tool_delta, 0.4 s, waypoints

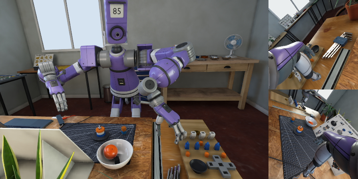R -408 308 711, -1 100 0, 63 0 -77, 96, tips 15 -12 123, 21 106 124, 4 106 125, -13 107 122. L 122 375 498, 1 100 0, -79 1 61, 65, tips 15 -7 124, 24 -87 126, 6 -86 125, -10 -40 66. Base. Camera 479, -1 32 95, 100 4 0

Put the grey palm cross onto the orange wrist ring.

R500500501500500500500t500500500i500500500m500500500r500500500 L460345528500500520501t500500500i500500500m500500500r500500500 B500500500
